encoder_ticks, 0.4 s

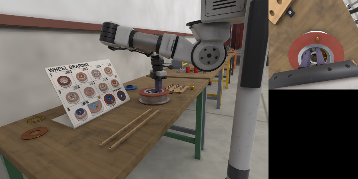R joints -21 106 99 123 82 73 20, 555 -260 63, 1 -2 -100, -87 49 -2, 19. Torso joints 624. Base. Camera 127 597 324, 56 -79 -25, -82 -56 -7
1808,3258,3172,3453,2978,2879,2271,19,624,0,0,2048

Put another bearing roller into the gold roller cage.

1880,3273,3141,3380,2931,2912,2271,23,624,0,0,2048
